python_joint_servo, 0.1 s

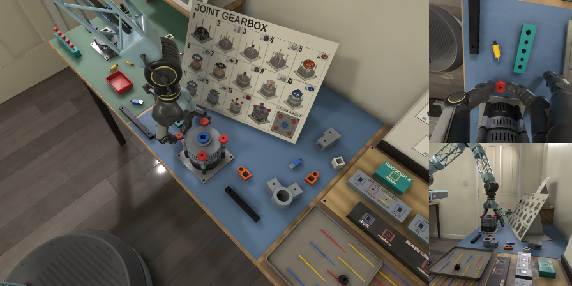R joints -4 46 -24 113 34 29 -37, 639 -155 32, -1 -1 -100, 99 -12 -1, 17, tips 0 -21 175, 30 96 176, 0 19 177, -30 96 176. Torso joints 535. Camera 331 -525 746, 41 31 -86, 58 -82 -2
arm.servo_j([-0.071, 0.796, -0.413, 1.965, 0.602, 0.513, -0.646])
arm.gripper.move(0.017)
arm.move_thumb(0.000, -0.021, 0.175)
arm.move_index(0.030, 0.096, 0.176)
arm.move_middle(0.000, 0.019, 0.177)
arm.move_ring(-0.030, 0.096, 0.176)
torso.move(0.535)

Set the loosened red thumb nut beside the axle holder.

arm.servo_j([-0.061, 0.804, -0.399, 1.965, 0.609, 0.495, -0.654])
arm.gripper.move(0.002)
arm.move_thumb(0.000, -0.010, 0.171)
arm.move_index(0.030, 0.095, 0.176)
arm.move_middle(0.000, 0.001, 0.170)
arm.move_ring(-0.030, 0.095, 0.176)
